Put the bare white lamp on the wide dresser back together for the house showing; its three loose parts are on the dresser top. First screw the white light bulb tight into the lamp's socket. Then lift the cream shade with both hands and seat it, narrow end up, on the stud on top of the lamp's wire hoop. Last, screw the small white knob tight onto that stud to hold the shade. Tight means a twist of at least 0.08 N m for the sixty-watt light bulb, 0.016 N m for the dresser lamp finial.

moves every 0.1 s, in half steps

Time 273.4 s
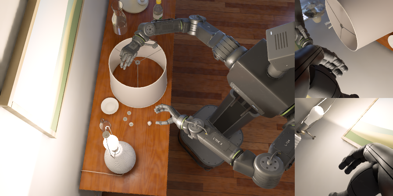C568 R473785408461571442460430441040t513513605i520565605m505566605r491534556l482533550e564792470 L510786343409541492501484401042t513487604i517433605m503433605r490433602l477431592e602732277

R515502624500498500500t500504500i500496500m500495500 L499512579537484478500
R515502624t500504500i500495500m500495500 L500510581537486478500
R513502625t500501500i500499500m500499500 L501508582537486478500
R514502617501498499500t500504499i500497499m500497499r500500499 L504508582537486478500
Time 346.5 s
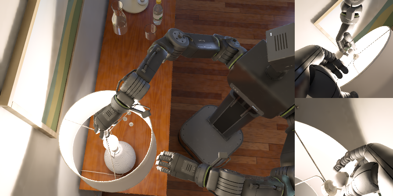C568 R463715306476595480428469438005t499528605i527553606m506538563r492535557l482534550e523712390 L514710283452586518579551465033t513483604i517438605m503438605r489436603l477435592e615724269

Rt507509499i494490498
Rt508505500i496494499
Ri496494498
Rt508504500
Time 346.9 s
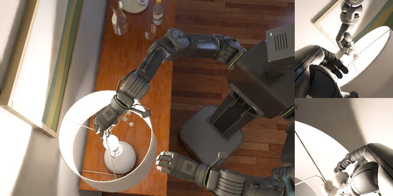C568 R463715306476595480428469438001t502531605i524551606m506538563r492535557l482534550e523712390 L514710283452586518579551465033t513483604i517438605m503438605r489436603l477435592e615724269

Rt508504499i495495498
Rt509504498i494495497
Rt509505498i493494498
Rt509506498i494493498
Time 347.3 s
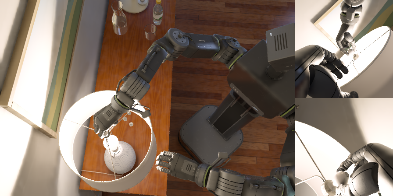C568 R463715306476595480428469438007t507527605i518555606m506538563r492535557l482534550e523712390 L514710283452586518579551465033t513483604i517438605m503438605r489436603l477435592e615724269

Rt509507498i496492498
hold
Rt503499500i498501500
Rt502496500i499505500
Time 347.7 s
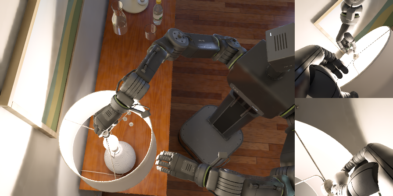C568 R463715306476595480428469438009t513525605i513555606m506538563r492535557l482534550e523712390 L514710283452586518579551465033t513483604i517438605m503438605r489436603l477435592e615724269

Rt500495500
Rt496497500i503503500
R504500502t490500500i509500500
Rt486505500i513496500
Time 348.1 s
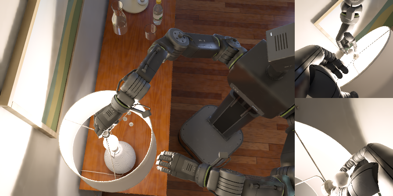C568 R463715306476595480428469438015t510521605i516560606m506538563r492535557l482534550e523712390 L514710283452586517579551465033t513483604i517438605m503438605r489436603l477435592e615724269

Rt487507499i512494499
Rt494508499i505493499
Rt502509499i498491499
Rt508510499i495490498
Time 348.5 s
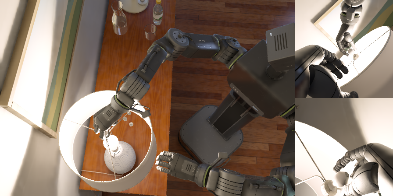C568 R463715306476595480428469438003t499529605i526552605m506538563r492535557l482534550e523712390 L514710283452586518579551465033t513483604i517438605m503438605r489436603l477435592e615724269

Rt509506500i495493499
hold
Ri496494498
Rt508505499i495494498
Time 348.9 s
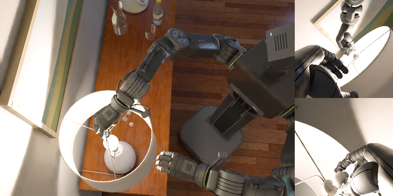C568 R463715306476595480428469438003t502530605i523552606m506538563r492535557l482534550e523712390 L514710283452586518579551465033t513483604i517438605m503438605r489436603l477435592e615724269

Rt509505498i495494497
Rt510505498i494494497
Rt510506498i494493497
Rt510507498i495492498
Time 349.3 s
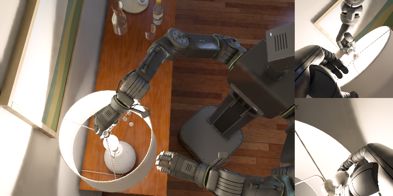C568 R463715306476595480428469438007t508526605i517555606m506538563r492535557l482534550e523712390 L514710283452586518579551465033t513483604i517438605m503438605r489436603l477435592e615724269

Ri497492498
Rt504499500i498501500
Rt502497500i499504500
Rt501495500i499505500
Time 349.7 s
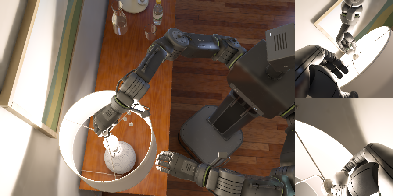C568 R463715306476595480428469438011t513524605i513557606m506538563r492535557l482534550e523712390 L514710283452586517579551465033t513483604i517438605m503438605r489436603l477435592e615724269

Rt498496500i501504500
Rt492499500i506501500
Rt487503500i512497500
Rt486507500i513494500
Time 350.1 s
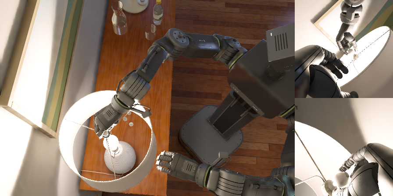C568 R463715306476595480428469438015t506521605i518559606m506538563r492535557l482534550e523712390 L514710283452586518579551465033t513483604i517438605m503438605r489436603l477435592e615724269

Rt491508499i508493499
Rt499509499i501492499
Rt506510499i496491498
Rt508509499i495491498
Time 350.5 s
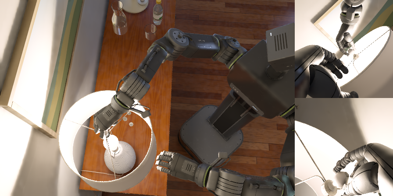C568 R463715306476595480428469438001t500531605i525551605m506538563r492535557l482534550e523712390 L514710283452586518579551465033t513483604i517438605m503438605r489436603l477435592e615724269

Rt508504500i496494499
Ri496495499
Rt508503500i495495498
Rt509504499i495495498
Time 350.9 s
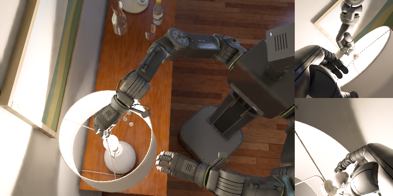C568 R463715306476595480428469438002t503530605i523552606m506538563r492535557l482534550e523712390 L514710283452586518579551465033t513483604i517438605m503438605r489436603l477435592e615724269

Rt509504498i494494497
Rt510505498i494494497
Rt510506498i494493497
Rt510507498i496492498
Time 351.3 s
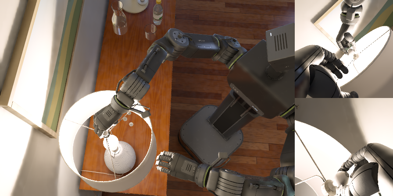C568 R463715306476595480428469438007t506527604i515555606m506538563r492535557l482534550e523712390 L514710283452586518579551465033t513483604i517438605m503438605r489436603l477435592e615724269

hold
Rt506505499i500494499
Rt503498500i499502500
Rt502493500i499508500
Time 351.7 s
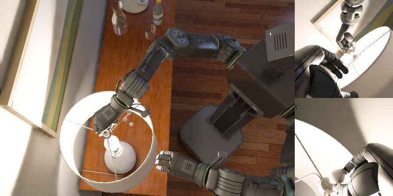C568 R462715307476595480428469438006t512527604i513553605m506538563r492535557l482534550e523712390 L514710283452586517579551465033t513483604i517438605m503438605r489436603l477435592e615724269

Rt502493500
hold
Rt499498500
Ri501500500
